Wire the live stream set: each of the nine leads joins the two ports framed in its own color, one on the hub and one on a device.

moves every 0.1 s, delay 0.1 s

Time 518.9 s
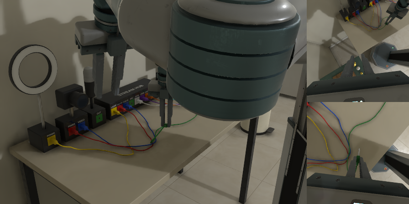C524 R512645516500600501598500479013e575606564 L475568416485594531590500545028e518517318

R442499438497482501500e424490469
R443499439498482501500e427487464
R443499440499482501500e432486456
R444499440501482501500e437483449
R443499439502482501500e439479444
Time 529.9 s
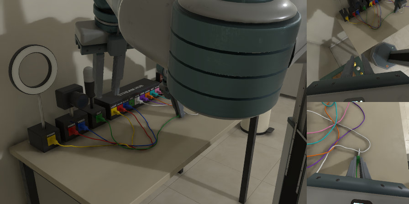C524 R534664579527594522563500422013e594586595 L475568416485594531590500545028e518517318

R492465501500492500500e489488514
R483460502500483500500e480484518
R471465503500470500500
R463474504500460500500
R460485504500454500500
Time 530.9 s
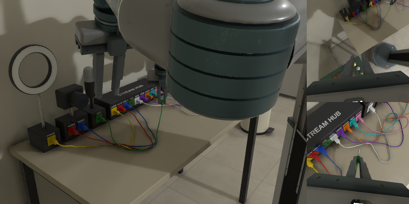C524 R511648581499594535600500505013e580573607 L475568416485594531590500545028e518517318

R460501505500451501500
R459504506500452501500
R459508508500458501500
R461513510500465500500
R469517510500478500500
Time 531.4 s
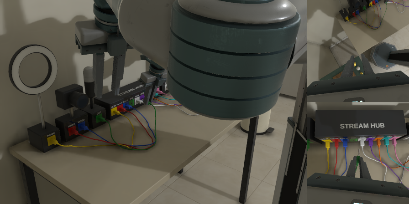C524 R494651584477594527575500566013e575562614 L475568416485594531590500545028e518517318

R479517509
R489512505500496501500
hold
hold
R501500500
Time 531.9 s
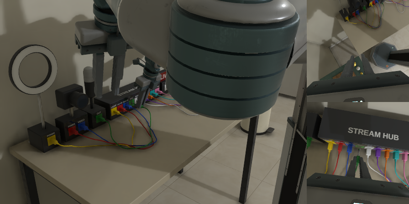C524 R486656587473594523564500577013e573563613 L475568416485594531590500545028e518517318

hold
hold
R500499500
R499499502
R497498503
R496499504
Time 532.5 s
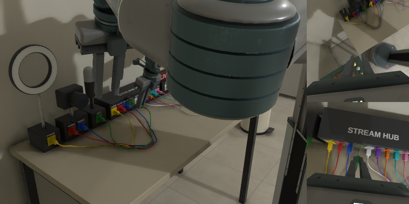C524 R486656588473593523564500577013e573563613 L475568416485594531590500545028e518517318

R495499504
R495499504
R496498504
R496499504
R496499504
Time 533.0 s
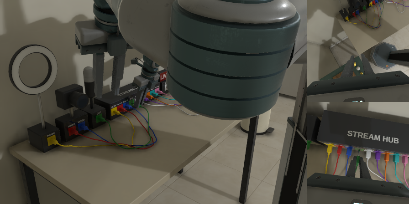C524 R484656589473594523564500577013e572563613 L475568416485594531590500545028e518517318

R496499504
R496498504
R495499505
R494499506
R493499506
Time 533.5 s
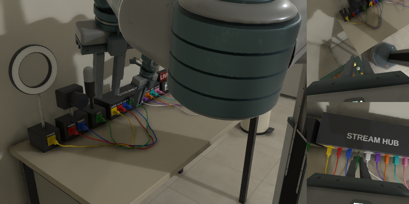C524 R482656591473594522564500577013e571563613 L475568416485594531590500545028e518517318

R494499506
R494499506
R493499507
R491499508
R490499509
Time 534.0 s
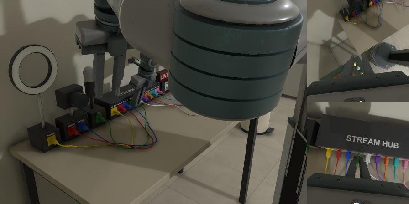C524 R481656592474594522564500577013e570563613 L475568416485594531590500545028e518517318

R490499509
R491499509
R491499509
R490499509
R489499510
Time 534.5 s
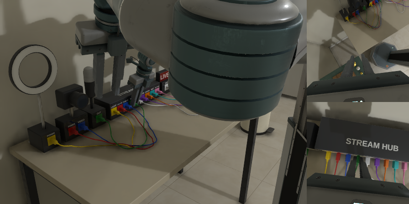C524 R479656593474594522564500577013e569563612 L475568416485594531590500545028e518517318

R487499512
R485499513
R499501501500500501500
R499500501501500502500
hold
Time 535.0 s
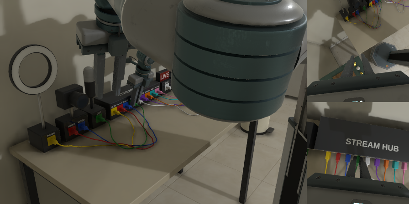C524 R479656593476595521564500577013e568563612 L476568415485594531590500545028e518517318

hold
R499500502501500502500
hold
R498499502501500502510
R499498501502500502509
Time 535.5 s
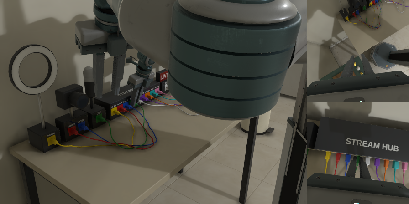C524 R479656593475594522564500577013e568563613 L475568416485594531589500545028e518517318

R500497501
R503493498
R504489498
R506483496
R508477494
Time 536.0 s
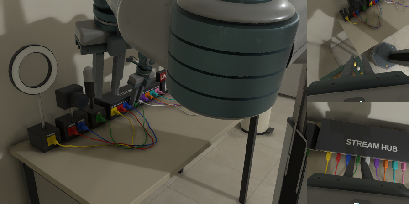C524 R479655594473594523564500577022e569563613 L475568416485594531590500545028e518517318

R512469490
R517462486500500500520
R524455481
R529450477500500500527
R530451476
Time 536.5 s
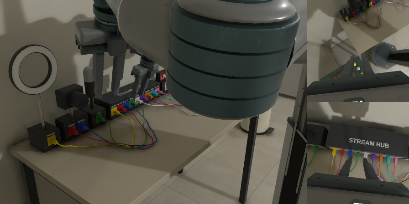C524 R484642589473593523564500577042e572556617 L475568416485594531590500545028e518517318

R528457478499500500519
R522467482
R517476486
R511485491500500499500
hold
